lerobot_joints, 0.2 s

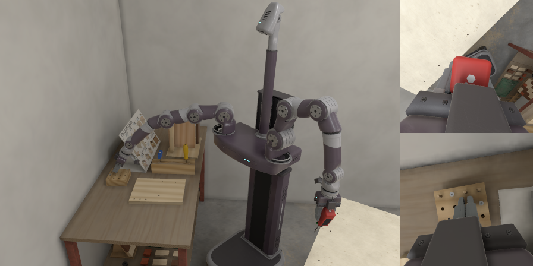R joints 44 92 -1 42 2 17 -3, 531 -640 828, 37 -34 -86, -68 -74 0, 6. L joints 85 12 47 107 1 14 -35, 89 476 955, 0 1 -100, 77 -64 0, 46. Torso joints 801. Base. Camera 1192 934 1908, -58 -68 -45, -76 65 0
{"right_j1.pos": 44.0, "right_j2.pos": 92.3, "right_j3.pos": -1.1, "right_j4.pos": 41.6, "right_j5.pos": 2.2, "right_j6.pos": 17.0, "right_j7.pos": -3.4, "right_grip.pos": 6, "left_j1.pos": 84.5, "left_j2.pos": 11.8, "left_j3.pos": 47.2, "left_j4.pos": 106.6, "left_j5.pos": 0.8, "left_j6.pos": 14.1, "left_j7.pos": -34.9, "left_grip.pos": 49, "t1.pos": 800.7, "forward.pos": 0.0, "left.pos": 0.0, "turn_left.pos": 0.0}

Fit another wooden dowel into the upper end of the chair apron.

{"right_j1.pos": 44.0, "right_j2.pos": 90.2, "right_j3.pos": -0.5, "right_j4.pos": 43.4, "right_j5.pos": 2.3, "right_j6.pos": 16.6, "right_j7.pos": -3.5, "right_grip.pos": 0, "left_j1.pos": 84.5, "left_j2.pos": 11.6, "left_j3.pos": 47.1, "left_j4.pos": 106.7, "left_j5.pos": 0.9, "left_j6.pos": 14.1, "left_j7.pos": -35.0, "left_grip.pos": 38, "t1.pos": 800.8, "forward.pos": 0.0, "left.pos": 0.0, "turn_left.pos": 0.0}
